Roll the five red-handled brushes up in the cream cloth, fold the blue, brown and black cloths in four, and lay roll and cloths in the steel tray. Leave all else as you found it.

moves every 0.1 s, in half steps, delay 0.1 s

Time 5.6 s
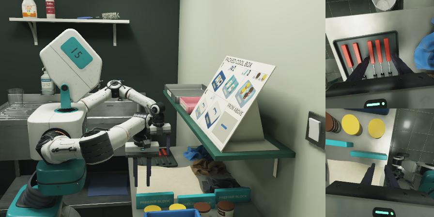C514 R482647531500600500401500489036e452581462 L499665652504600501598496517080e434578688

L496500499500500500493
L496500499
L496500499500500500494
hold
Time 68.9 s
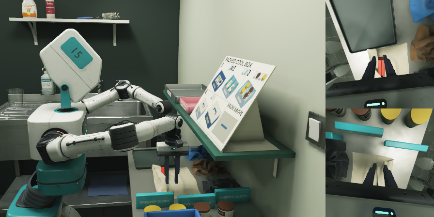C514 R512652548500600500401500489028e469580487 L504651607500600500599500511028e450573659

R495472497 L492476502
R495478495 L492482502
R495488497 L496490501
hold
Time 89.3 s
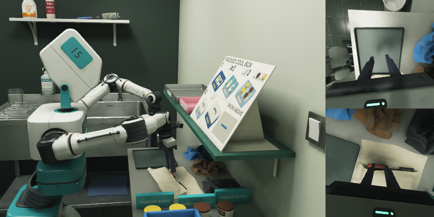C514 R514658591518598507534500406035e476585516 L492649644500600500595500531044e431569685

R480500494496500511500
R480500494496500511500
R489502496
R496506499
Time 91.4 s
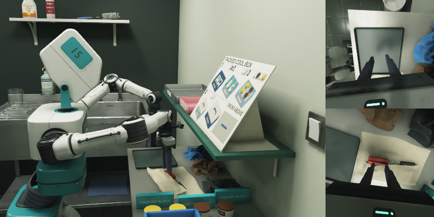C514 R508658589506600502534500406038e476586518 L492649644500600500595500531044e431569685

R485504495498500509500
R496508499499500504500
R500510500
R500514500
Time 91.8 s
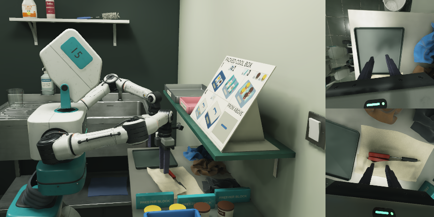C514 R505658588500600500534500406042e477587518 L492649644500600500595500531044e431569685

R500516500
R500516500
R500514500
R500510500
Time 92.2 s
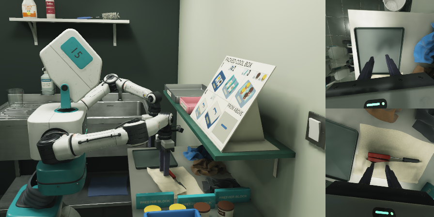C514 R505662588500600500534500406042e477588518 L492649644500600500595500531044e431569685

R500506500
hold
hold
R500502498500500500494
hold
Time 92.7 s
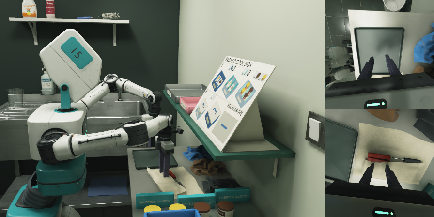C514 R505663588500600500534500406042e477589518 L492649644500600500595500531044e431569685

hold
hold
hold
hold
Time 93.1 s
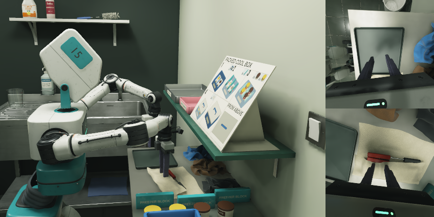C514 R505663588500600500534500406036e477589518 L492649644500600500595500531044e431569685

R500502500500500500495
hold
hold
hold
R500502500500500500495
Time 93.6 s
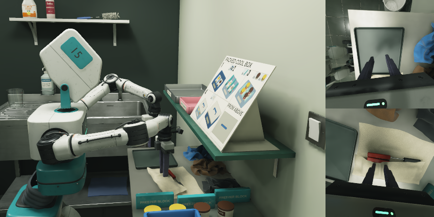C514 R505663588500600500534500406032e477589518 L492649644500600500595500531044e431569685

hold
hold
hold
R500502500500500500494
hold
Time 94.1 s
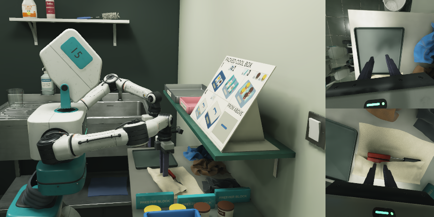C514 R505663588500600500534500406021e477589518 L492649644500600500595500531044e431569685

hold
hold
R502502500500500500495
hold
hold
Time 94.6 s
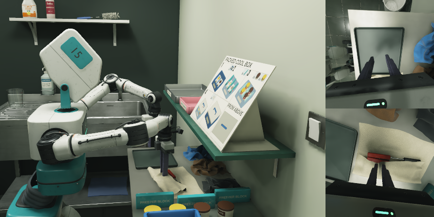C514 R505663588500600500534500406016e477589518 L492649644500600500595500531044e431569685

hold
R500502500500500500495
hold
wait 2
R500502500500500500497
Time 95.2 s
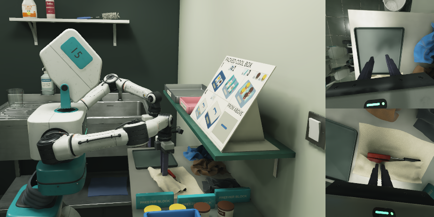C514 R505663588500600500534500406011e477589518 L492649644500600500595500531044e431569685

hold
hold
hold
R500502500500500500495
hold
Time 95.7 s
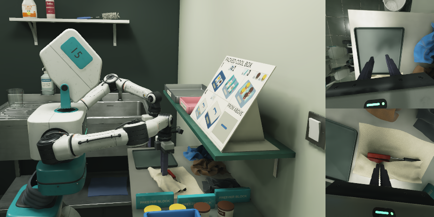C514 R505663588500600500534500406006e477589518 L492649644500600500595500531044e431569685

hold
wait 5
R498494500501500496500
R496484499502500491500
R493476497504500489500
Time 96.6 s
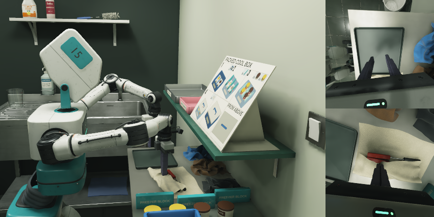C514 R504662588502600501534500406002e477587516 L492649644500600500595500531044e431569685

R491474498504500489500
R491476498504500489500
R489478498504500489500
R485482495505500487500
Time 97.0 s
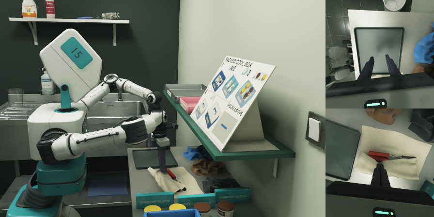C514 R503657587511599504534500406002e476583511 L492649644500600500595500531044e431569685

R480484494507500484500e490474469
R476488493507500482500
R474490491505500485500
R471492490505500485500
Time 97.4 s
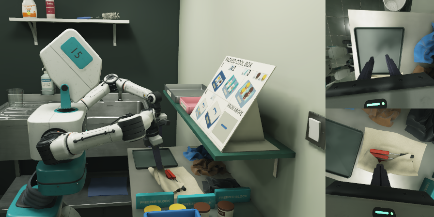C514 R498654586524597509534500406002e474578505 L492649644500600500595500531044e431569685

R471494490505500485500
R473498489505500485500
R474504491505500485500
R474508491505498485500
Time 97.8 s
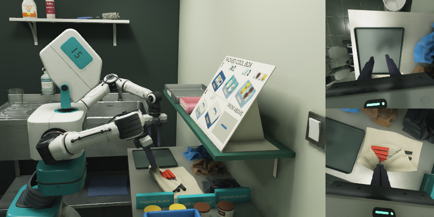C514 R493653584534593512534500406002e472576501 L492649644500600500595500531044e431569685

R474512491505500485500
R476512491507500484500
R480514492505500485500
R482514493504500489500
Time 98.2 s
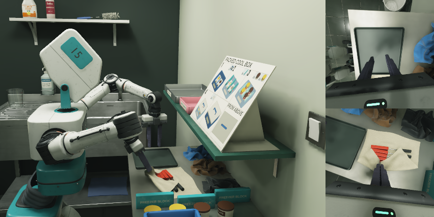C514 R487655582545588517535500406002e471575499 L492649644500600500595500531044e431569685

R485516495502500491500
R489516494501500494500
R489516496503500493500
R491514496503500493500
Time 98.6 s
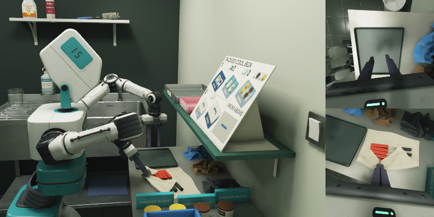C514 R484658580551584519535500406002e472576500 L492649644500600500595500531044e431569685

R493510497503500493500
R496506499
hold
hold
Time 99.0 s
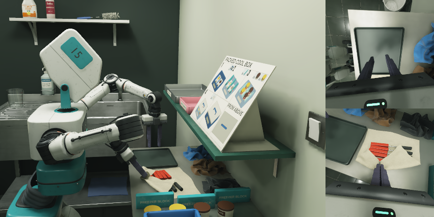C514 R483660580555581521534500406002e473578501 L492649644500600500595500531044e431569685

hold
R496500499497500505500
R491502498496502509500
R487502497496502511500
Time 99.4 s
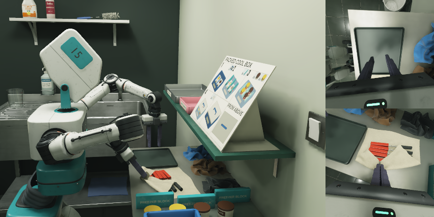C514 R482660580553583519534500406002e473578501 L492649644500600500595500531044e431569685

R483504495496502511500
R482504493497502513500
R482504493497502513500
R483506495496500511500e498494500
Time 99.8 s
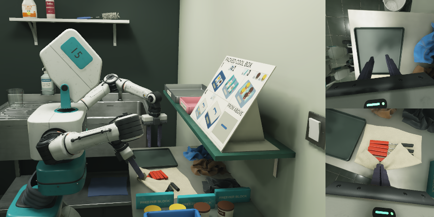C514 R479661579546587516533500406002e473578501 L492649644500600500595500531044e431569685

R481506496496500511500
R483504495497502513500
R485504495497502513500
R489504496494502511500
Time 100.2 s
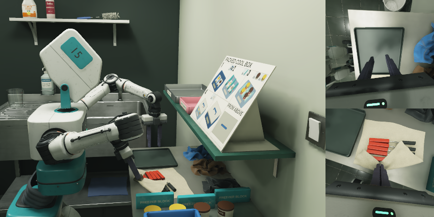C514 R475662578538592513532501405002e472577501 L492649644500600500595500531044e431569685

R491502498496502511500
hold
hold
hold
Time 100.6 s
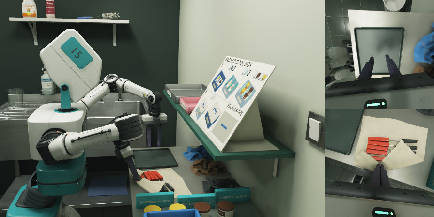C514 R473663577532594511531501405002e473577501 L492649644500600500595500531044e431569685

hold
hold
R500500498498500500510
R500500500498500500507
R500500500500500500500
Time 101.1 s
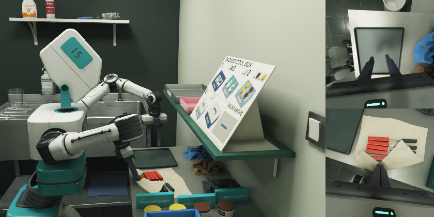C514 R473663577532594511531500405004e473577501 L492649644500600500595500531044e431569685

hold
hold
hold
R500500500500500500508
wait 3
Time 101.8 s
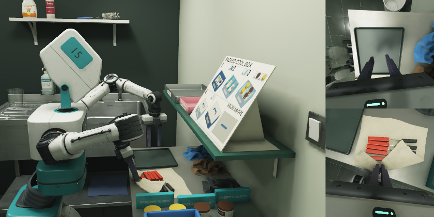C514 R473663577532594511531500405008e473577501 L492649644500600500595500531044e431569685

hold
hold
R500500500500500500508
hold
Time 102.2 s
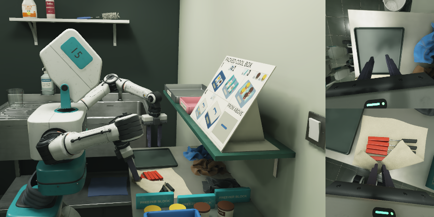C514 R473663577532594511531500405024e473577501 L492649644500600500595500531044e431569685

hold
hold
R500494500498504502500
R502486500497510507500
R504474497498514511504
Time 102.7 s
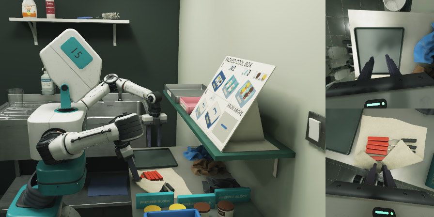C514 R473662577531595509529500404024e473577501 L492649644500600500595500531044e431569685

R505462493499514513500
R507458492499514513506
R508464490496516511500
R510474490498520511500
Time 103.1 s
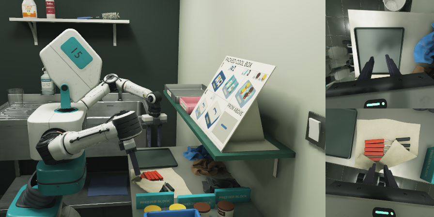C514 R475653575522597504517500401030e471574499 L492649644500600500595500531044e431569685

R512482487500528508500 L500500498
R515490483501532506503 L497500495
R518494478501534506500 L494500491
R521494475501534506500e493494485 L493500487
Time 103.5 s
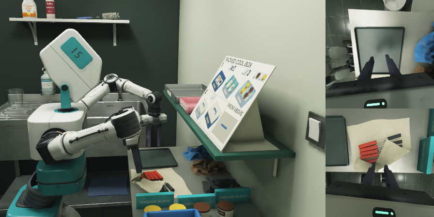C514 R477651572518598501497501400033e470574498 L492649643500600500595500531044e431569685

R523494475501534506500 L493500485
R525494474501534506500 L490498484
R527496472501534506500 L490498482
R527496474501534506504 L490500482
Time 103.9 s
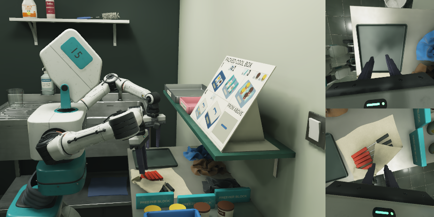C514 R483649567513599498471501404033e469573494 L490648640500600500595500531044e431568685

R528496478501534506500 L490500482
R527498482501534506505 L490500482e502488489
R523500485501534506500 L492500481e502488489
R522500489501534504500 L492502481
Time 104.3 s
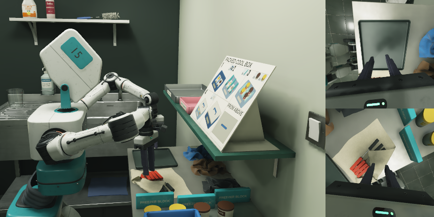C514 R488649562507600496448500415038e469575491 L488648635500600500595500531044e431567683

R523500493502534502500 L492502481
R522502497502532502500 L492500479500500500497
R522502497502532502500 L493500477
R522502497504532501503 L493500477
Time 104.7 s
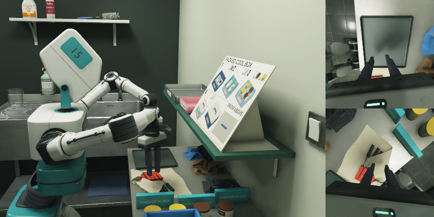C514 R493649561504600496428500431038e469575491 L486649631500600500595500531044e432565682

R522502497504532501500 L491502477
R522504497502532502500e501498504 L491502477
R518504500502532502500e501496506 L494502479
R516502501504532501504e500498502 L494500483
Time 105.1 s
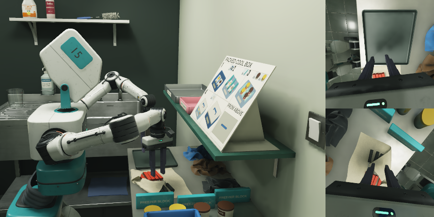C514 R499650560501600498412500453041e470576492 L484649626500600500595500531041e434564679

R512502499505530503500 L495500487
R508500498502524502500 L498500490
hold
hold
